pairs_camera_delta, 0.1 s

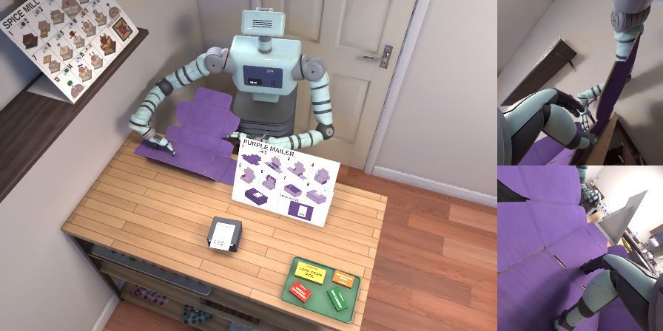R -408 -70 2029, 5 63 77, 92 27 -28, 81, tips 13 -10 103, 17 89 104, 4 90 105. L -79 -127 2003, -77 8 63, 60 43 68, 42, tips 12 -12 105, 18 -66 105, 4 -67 105. Base. Camera 2446, -3 -62 -79

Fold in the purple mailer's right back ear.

R: position x=+0 y=+6 z=+9 rotation rx=+0.8 ry=-0.2 rz=+0.1 grip=-9 thumb thumb_x=-1 thumb_y=+5 thumb_z=+1 index index_x=+0 index_y=+0 index_z=-1 middle middle_x=+0 middle_y=-4 middle_z=+2 | L: position x=+11 y=+19 z=-2 rotation rx=-7.7 ry=+6.7 rz=-0.5 grip=-1 thumb thumb_x=+0 thumb_y=+0 thumb_z=+0 index index_x=+0 index_y=-1 index_z=+0
